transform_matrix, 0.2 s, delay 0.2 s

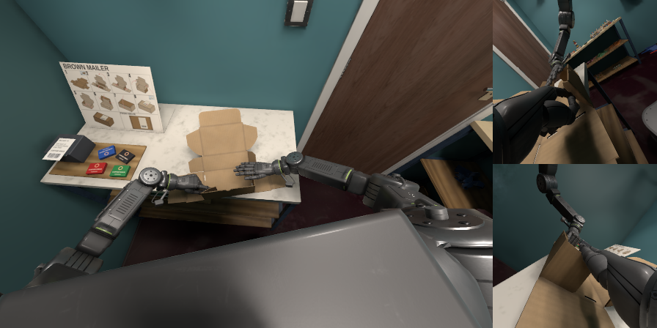R 409 -93 12, -3 51 -86, 25 84 49, 23, tips 41 89 62, 23 121 81, 3 129 86, -15 122 82, -34 105 70. L 399 127 10, -7 -30 -95, -3 95 -30, 0, tips 28 -66 79, 23 -91 102, 5 -34 54, -8 -31 50, -19 -32 46. Base. Camera 118 -13 669, 50 -10 -86, -19 -98 0
right matrix: -0.968 0.248 -0.033 0.409 0.198 0.838 0.509 -0.093 0.154 0.487 -0.860 0.012; gripper: 0.023; thumb: 0.041 0.089 0.062; index: 0.023 0.121 0.081; middle: 0.003 0.129 0.086; ring: -0.015 0.122 0.082; little: -0.034 0.105 0.070
left matrix: -0.997 -0.033 -0.075 0.399 -0.009 0.953 -0.304 0.127 0.081 -0.302 -0.950 0.010; gripper: 0.000; thumb: 0.028 -0.066 0.079; index: 0.023 -0.091 0.102; middle: 0.005 -0.034 0.054; ring: -0.008 -0.031 0.050; little: -0.019 -0.032 0.046
base: 0.000 0.000 0.000

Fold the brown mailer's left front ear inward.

right matrix: -0.969 0.245 -0.026 0.409 0.198 0.839 0.506 -0.092 0.146 0.485 -0.862 0.006; gripper: 0.025; thumb: 0.040 0.088 0.064; index: 0.022 0.120 0.082; ring: -0.015 0.121 0.082; little: -0.034 0.105 0.071
left matrix: -0.994 -0.013 -0.104 0.387 0.020 0.952 -0.304 0.118 0.103 -0.304 -0.947 0.009; thumb: 0.028 -0.065 0.079; index: 0.024 -0.094 0.101; ring: -0.008 -0.032 0.049
